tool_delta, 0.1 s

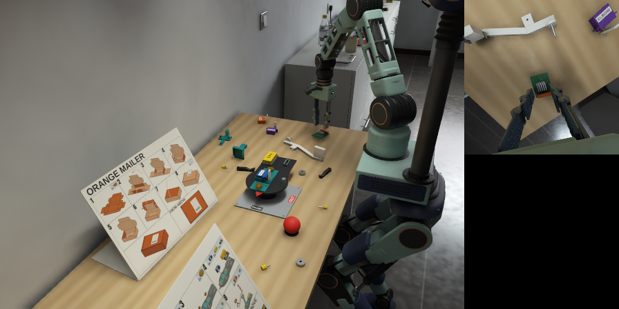R 362 793 1616, 1 100 0, -66 1 75, 40. Base. Camera 865, -2 50 86, 100 4 0

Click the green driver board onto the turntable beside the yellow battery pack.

R498501520500500500500
